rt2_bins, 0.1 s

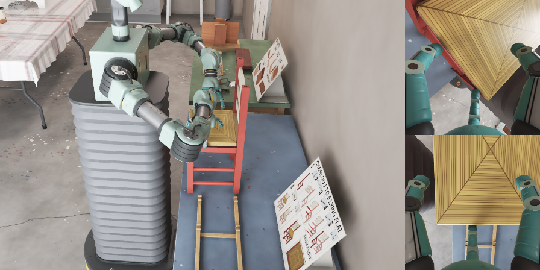R 363 -61 299, 0 44 -90, 90 -39 -19, 133, tips 0 -82 146, 71 41 146, -52 30 152. L 379 179 281, 3 -57 -82, 5 -82 58, 119, tips 0 75 146, 57 -28 149, -58 -26 149. Base. Camera 405 -1494 1244, -3 83 -56, 100 5 2

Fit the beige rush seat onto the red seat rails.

0 129 118 131 128 128 128 32 128 128 128 128 128 128 125 130 128 127 141 128 131 128 126 55 128 122 128 126 128 127 130 126 127 128 128 128
